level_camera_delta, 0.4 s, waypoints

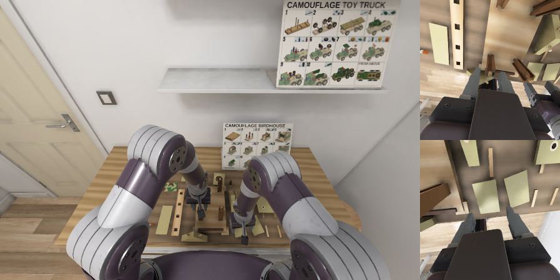R 141 789 262, 9 100 -1, 99 -9 11, 69. L -45 703 320, 0 100 0, 100 0 -1, 40. Base. Camera 863, 0 69 73, 100 0 0

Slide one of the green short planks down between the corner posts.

R501500500500500500500 L500497500500500500500 B500500500
